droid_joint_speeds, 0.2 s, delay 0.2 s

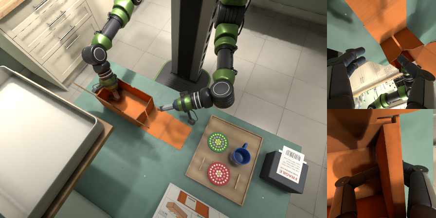R joints -7 7 82 27 -70 91, 568 -147 22, 26 -21 -94, -12 -98 18, 3, tips 0 -9 127, 12 11 130, -12 12 129. L joints 18 1 91 69 -77 126, 511 167 112, 2 -61 -79, 76 -50 41, 72, tips 0 45 144, 12 -44 146, -12 -44 146. Torso joints 718. Base. Camera 765 316 753, -33 -23 -91, -48 88 -5

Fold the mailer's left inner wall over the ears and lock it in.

[0.00, 0.00, 0.00, 0.00, 0.00, 0.00, 1.00, 0.000, 0.000, 0.000, 0.000, 0.000, 0.000, 0.000, 0.000, 0.000, -0.09, -0.25, 0.42, -0.24, -0.07, -0.95, 0.64, 0.000, -0.039, -0.005, 0.000, 0.030, -0.004, 0.000, 0.029, -0.004, 0.000, 0.000, 0.000, 0.00]
